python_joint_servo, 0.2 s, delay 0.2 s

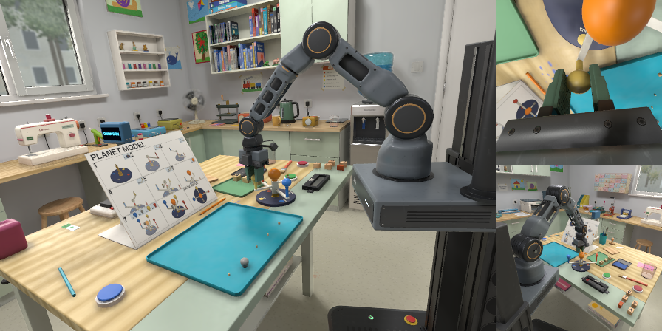R joints 14 40 101 0 39 106, 514 -116 102, 0 0 -100, -86 51 0, 28. Torso joints 548. Base. Camera 349 844 437, 18 -94 -28, -98 -17 -8
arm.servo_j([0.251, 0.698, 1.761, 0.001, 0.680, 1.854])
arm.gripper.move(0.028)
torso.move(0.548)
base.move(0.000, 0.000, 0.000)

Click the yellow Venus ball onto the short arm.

arm.servo_j([0.251, 0.727, 1.753, 0.001, 0.662, 1.855])
arm.gripper.move(0.000)
